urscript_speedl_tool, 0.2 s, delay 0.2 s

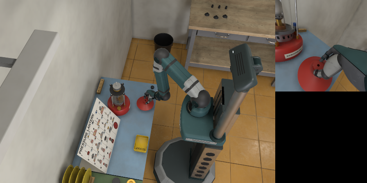R 58 1702 1131, -41 91 -12, -28 0 96, 20, tips 15 23 124, 15 70 125, 6 45 63. Base. Camera 1763, 0 81 58, 100 0 0

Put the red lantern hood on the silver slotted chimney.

speedl(in_tool([0.006, 0.000, -0.013, 0.00, 0.00, 0.00]), a=5)
rq_move(243)
set_thumb([0.000, 0.000, 0.000])
set_index([0.000, 0.000, 0.000])
set_middle([0.000, 0.000, 0.000])
set_base([0.000, 0.000, 0.00])
